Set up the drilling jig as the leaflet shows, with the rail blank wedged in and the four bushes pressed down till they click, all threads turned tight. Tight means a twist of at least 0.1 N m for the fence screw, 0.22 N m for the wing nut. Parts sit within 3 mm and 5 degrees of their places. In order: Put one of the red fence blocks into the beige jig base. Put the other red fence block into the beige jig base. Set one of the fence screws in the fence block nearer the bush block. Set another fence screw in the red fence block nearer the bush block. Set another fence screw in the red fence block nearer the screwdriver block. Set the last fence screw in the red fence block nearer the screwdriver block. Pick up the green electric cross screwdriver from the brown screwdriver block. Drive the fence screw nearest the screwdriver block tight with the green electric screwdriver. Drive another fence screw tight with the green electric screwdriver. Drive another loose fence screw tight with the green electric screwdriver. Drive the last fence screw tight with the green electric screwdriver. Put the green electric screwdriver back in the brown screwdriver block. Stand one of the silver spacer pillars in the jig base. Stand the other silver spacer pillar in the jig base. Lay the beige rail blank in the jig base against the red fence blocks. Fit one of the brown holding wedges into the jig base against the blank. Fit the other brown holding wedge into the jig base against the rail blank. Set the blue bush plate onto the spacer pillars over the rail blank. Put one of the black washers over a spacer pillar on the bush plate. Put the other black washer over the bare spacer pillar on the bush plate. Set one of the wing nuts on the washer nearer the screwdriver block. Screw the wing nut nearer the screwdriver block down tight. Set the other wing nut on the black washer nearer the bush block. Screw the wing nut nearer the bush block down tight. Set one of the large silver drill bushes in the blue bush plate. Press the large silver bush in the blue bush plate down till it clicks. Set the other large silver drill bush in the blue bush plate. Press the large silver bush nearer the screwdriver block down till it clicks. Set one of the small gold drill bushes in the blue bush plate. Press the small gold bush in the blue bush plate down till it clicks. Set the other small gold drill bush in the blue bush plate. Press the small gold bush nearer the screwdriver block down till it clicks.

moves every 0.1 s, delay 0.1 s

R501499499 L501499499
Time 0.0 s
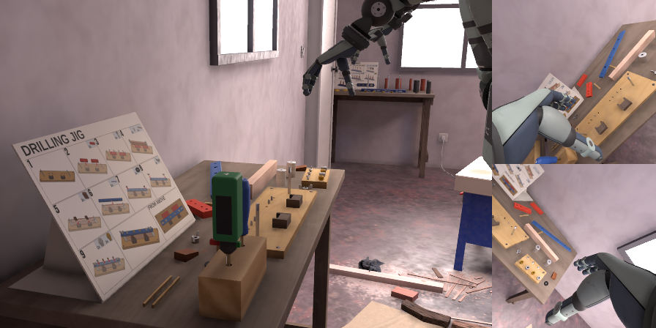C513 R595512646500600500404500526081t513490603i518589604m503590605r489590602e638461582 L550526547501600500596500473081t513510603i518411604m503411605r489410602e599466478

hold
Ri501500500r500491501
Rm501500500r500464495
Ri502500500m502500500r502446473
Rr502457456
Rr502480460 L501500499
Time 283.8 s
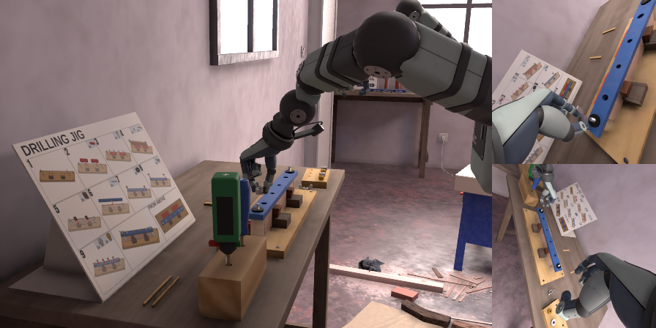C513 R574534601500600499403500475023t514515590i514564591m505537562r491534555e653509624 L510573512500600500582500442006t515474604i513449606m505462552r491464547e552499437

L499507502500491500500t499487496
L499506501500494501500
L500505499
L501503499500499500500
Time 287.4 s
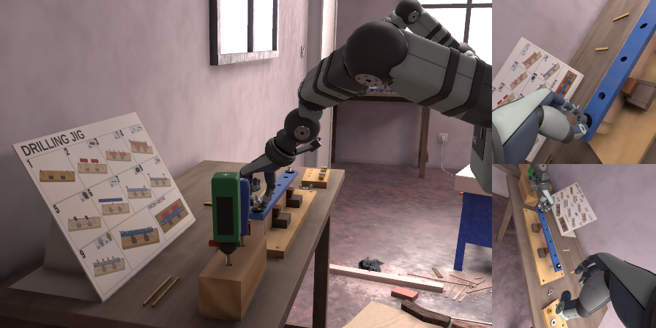C513 R574534601500600499403500475023t514515590i514564591m505537562r491534555e653509624 L509581513497600501588503453009t512476604i514447606m505462552r491464547e550502442

Lt500509500i499489499m500502506r500501504
Lt501511500i499488499m500502506r500502505
Lt501512500i499489500m500501506r500501505
Lt501512500i499490500m500500505r500501504
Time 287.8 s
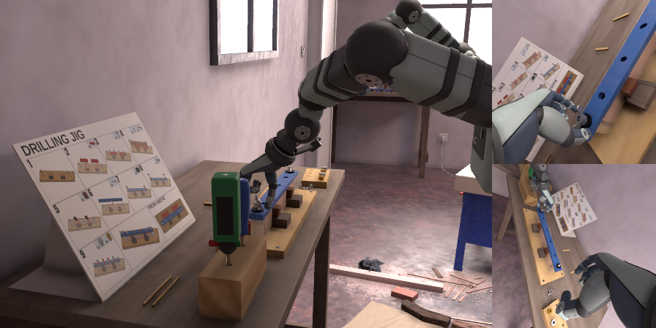C513 R574534601500600499403500475023t514515590i514564591m505537562r491534555e653509624 L509581513497600501588503453021t512484604i514437605m505464557r491466551e550502442

Lt500512500i499490500r500500503
Lt500512500i499489500
Lt500510500
Lt500508500i500490499
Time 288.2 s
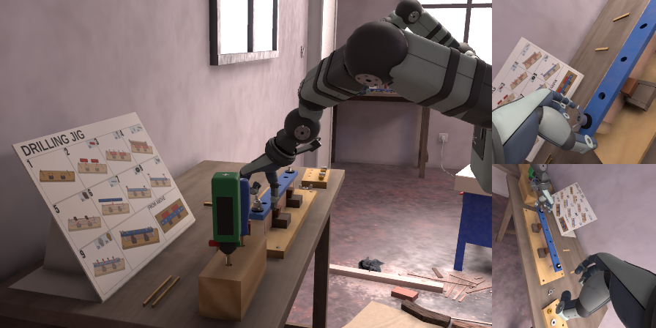C513 R574534601500600499403500475023t514515590i514564591m505537562r491534555e653509624 L509581513497600501588503453045t513501604i513422605m505464562r491466555e550502442

Lt500508499i500491499
Li500492499
hold
hold
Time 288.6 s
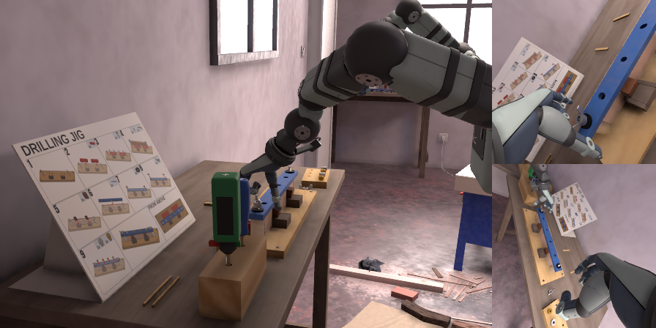C513 R574534601500600499403500475023t514515590i514564591m505537562r491534555e653509624 L509581513497600501588503453059t513509604i512411604m505464562r491466555e550502442

L512496493500500499500t500499500i500501500
L523494489500500497500t500496501i500504501
L523495496500501498500t500495501i500505501
L519498504500502499500t500496501i500502500e500500501
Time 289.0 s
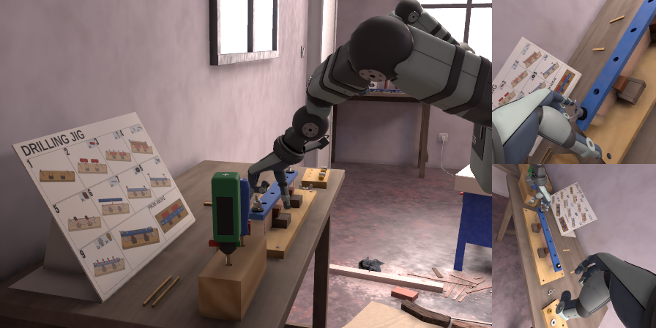C513 R574534601500600499403500475023t514515590i514564591m505537562r491534555e653509624 L515579511500600501588501452054t513508604i513418606m505464562r491466555e551500439

L519500502500503499500t500486502i500508501m500500499r500500499
L521500495500503499500t501471502i502525502m500500498r500500498
L517501484500504499500t502464498i504536500m500500497r500500497
L506502476500503500500t501474498i502528499m500500497
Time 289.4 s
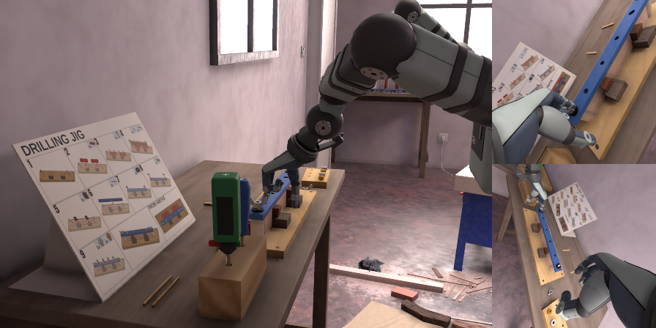C513 R573534601500600499403500475023t514515590i514564591m505537562r491534555e653509624 L522579511500600501586500449027t513488607i513433608m505464561r491466554e552499438

L490500478500503500500t499507499i499490498m500500502r500500502
L478500486500503500500t499516499i498478499
L476501499500503500500t499519499i499479498
L481500511500503500500t500514499i500487498
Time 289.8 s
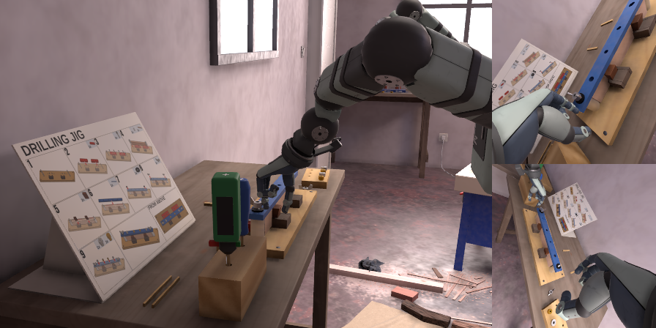C513 R574534601500600500403500475023t514515590i514564591m505537562r491534555e653509624 L517579503500600501584501445022t513484605i513435607m505464562r491466555e554501429

L493499519500503500500t500513500i500489499
L504498521500503500500t500511500i500490500
L515499516i500491500
L522500508500503500500t500504500i502494500e499501502
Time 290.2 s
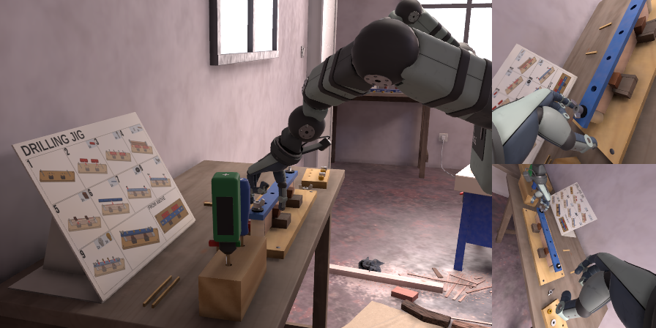C513 R574534601500600499403500475023t514515590i514564591m505537562r491534555e653509624 L514579510500600500582500442042t513498605i511423605m505464562r491466555e552501435

L523500495500503500500i502497500
L519500484500503500500
L508500477500503500500i502503501
L495500475500503500500i501506501
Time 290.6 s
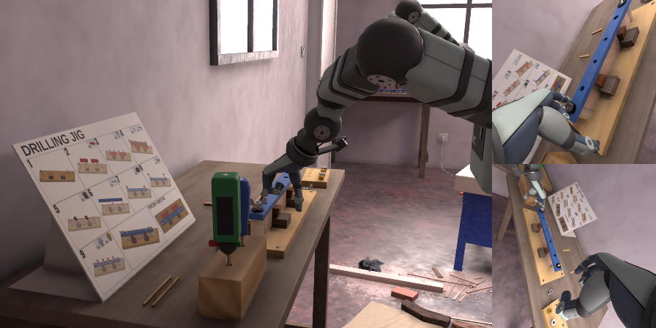C513 R574534601500600499403500475023t514515590i514564591m505537562r491534555e653510624 L522580508500600500579500439051t513502605i513413604m505464562r491466555e553501432

L483500482500503500500i499507501
L475501492500502500500i499506501
L477501505500502500500i498503500
L484500515500502500500i498499500
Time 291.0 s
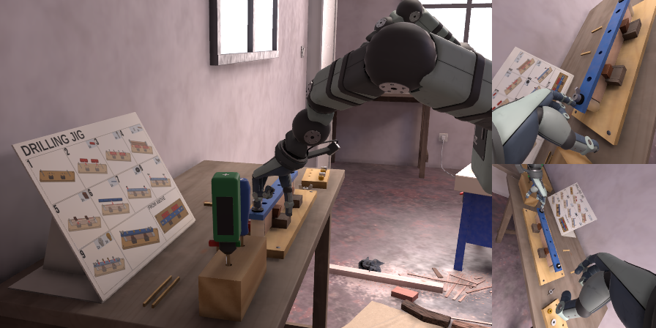C513 R574534601500600499403499475023t514515590i514564591m505537562r491534555e653509624 L515580503500600501576500435046t513502605i516423606m505464562r491466555e554503426

L496500519500502500500i498497499
L508500520500502500500i497493499
L519499513501503500500i499493499
L525498502501503500500i500496499
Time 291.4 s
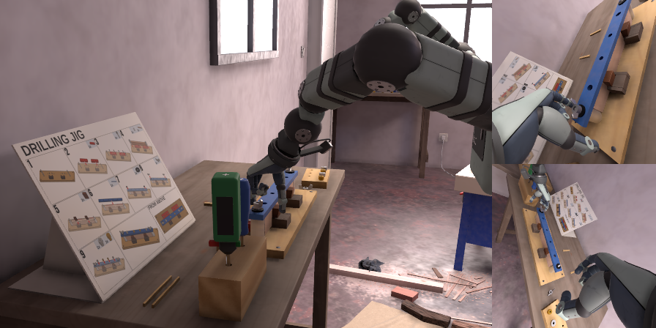C513 R573534601500600500403500475023t514515590i514564591m505537562r491534555e653509624 L515580510500600500574500433048t513502605i511420605m505464562r491466555e552503432

L521499489500503500500i501499500e504501484
L513500479500503500500i502502501e505505478
L499500476500503500500i502505501e506506478
L486501478500503500500i501507502
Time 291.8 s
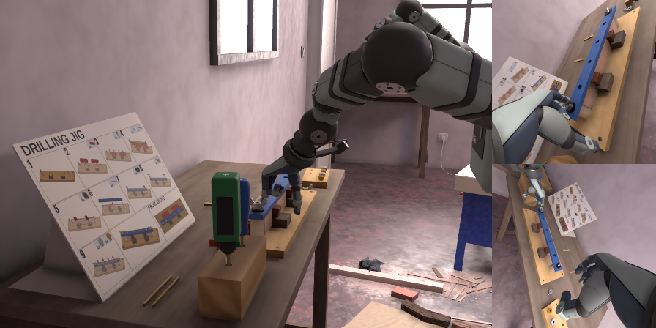C513 R574534601500600499403499475023t514515590i514564591m505537562r491534555e653509624 L521580506500600501571501429051t513502605i513413604m505464562r491466555e554503426

L477501489500503500500i499507501
L475500500500502500500i498505501
L481500513500502500500i497501500
L491500519500502500500
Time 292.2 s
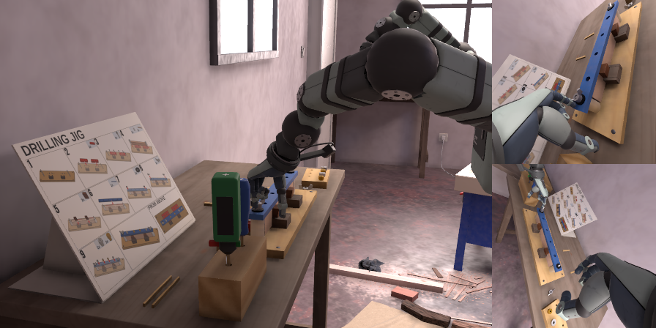C513 R574534601500600499403500475023t514515590i514564591m505537562r491534555e653509624 L513580503500600501567500426045t513502605i514424606m505464562r491466555e554505423

L505499520500502500500i499496499
L516499516500502500500i500494499
L523499506500503501500i501494499
L524498494500504501500i502497500
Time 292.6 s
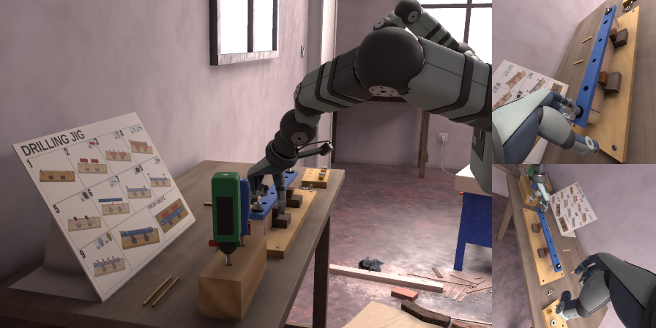C513 R573534601500600499403500475023t514515590i514564591m505537562r491534555e653509624 L515580510501600501565500424048t513502605i510419605m505464562r491466555e552504429

L516499482500503500500i503500500
L504500475500503499500i502503501e507506476
L490500478500503499500i501506501
L480501485500503500500i500507502
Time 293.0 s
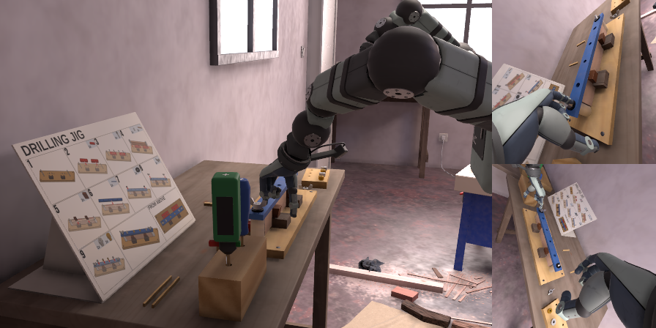C513 R574534601500600499403499475023t514515590i514564591m505537562r491534555e653509624 L520580503501600501561500421051t513502605i514414604m505464562r491466555e555504422

L476501497500502500500i498507502
L477500508500501500500i498504501
L488499516500502501500i498500500
L500499518500502501500i498497499
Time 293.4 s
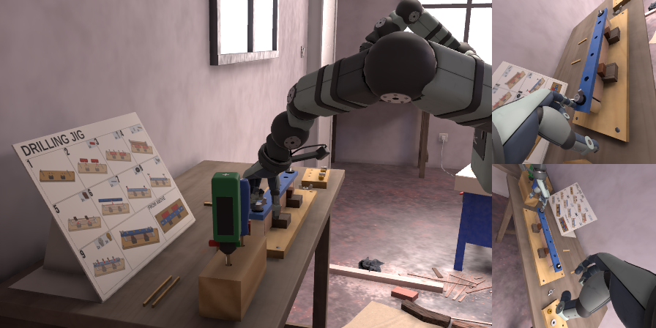C513 R574534601500600500403499475023t514515590i514564591m505537562r491534555e653509624 L512580503501600501558500419045t513502605i514424607m505464562r491466555e554506423

L505499513i499495498
Li499493498
Li501493499
L502499500500501500500i501494499
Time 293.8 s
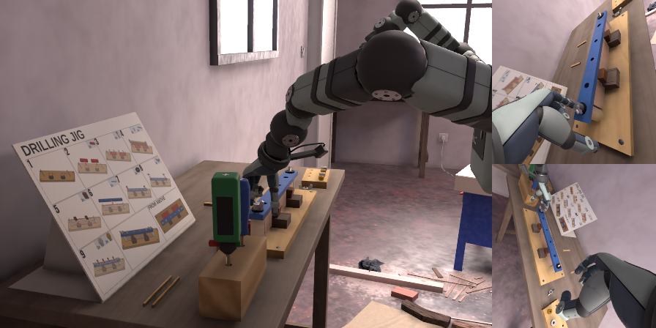C513 R574534601500600499403500475023t514515590i514564591m505537562r491534555e653509624 L511580507500600501557500418047t513502605i511421605m505464562r491466555e552505427

L502500500
Li502498500
L502498500
L504491499i503499500
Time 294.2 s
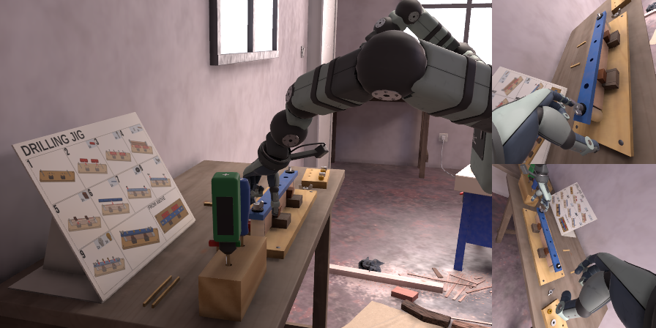C513 R574534601500600499403500475023t514515590i514564591m505537562r491534555e653509624 L512580508500600501556500417049t513502605i511417605m505464562r491466555e552505428

L508484497i503500500
L518488493i502501500
L526497490i502502501e506500485
L519508491i500502501e502506489
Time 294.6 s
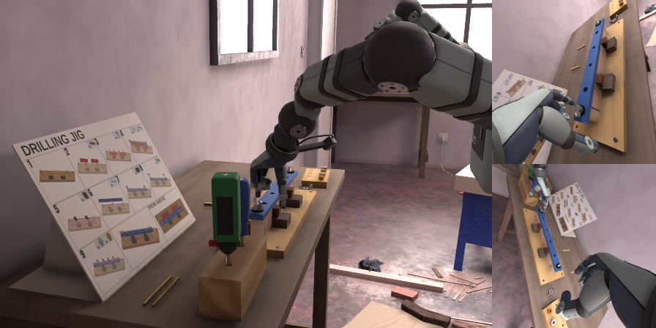C513 R574534601500600499403500475023t514515590i514564591m505537562r491534555e653509624 L517576506500600500556500417049t513502605i514417605m505464562r491466555e554503425

L507514494i499502501e498510496
L497511490
L491504486i499501500
L485500489
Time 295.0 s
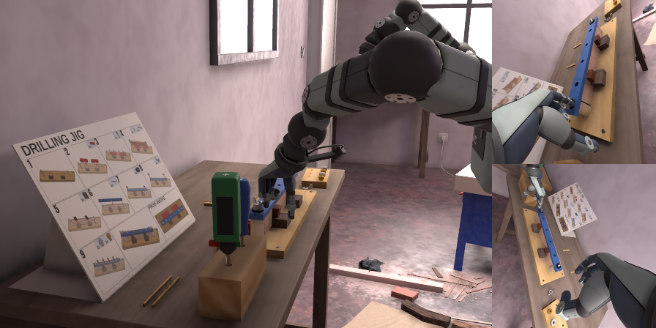C513 R573534601500600499403500475023t514515590i514564591m505537562r491534555e653509624 L519581502500600500556500417048t513502605i513419606m505464562r491466555e555506421

L481499496
L481499506
L485500514i498498499
L495500517i498497499
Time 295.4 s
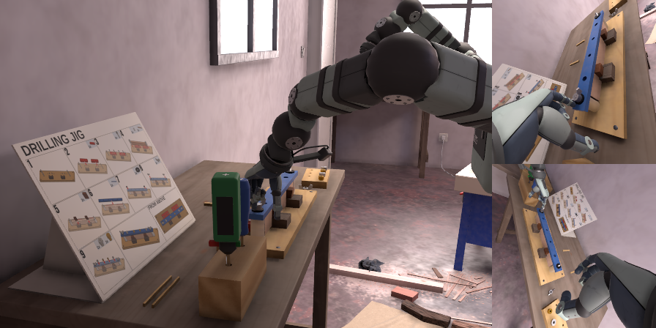C513 R574534601500600499403499475023t514515590i514564591m505537562r491534555e653509624 L512580503500600500556500417046t513502605i514423606m505464562r491466555e554506422

L504500516i498495499
L506499511i499494499
L505499505i500494499
hold
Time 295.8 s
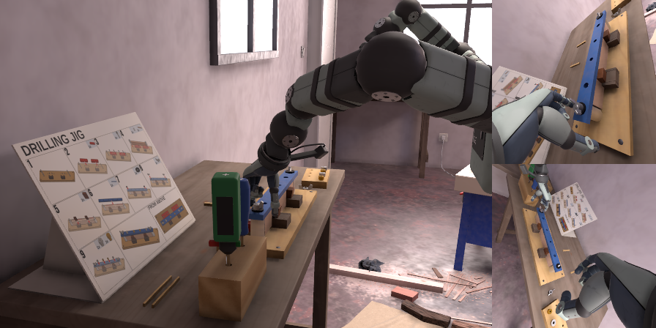C513 R573534601500600499403500475023t514515590i514564591m505537562r491534555e653509624 L512581508500600500557500418048t513502605i511420605m505464562r491466555e552506427

Li502497499
Li502499499
hold
L501499499i502500500
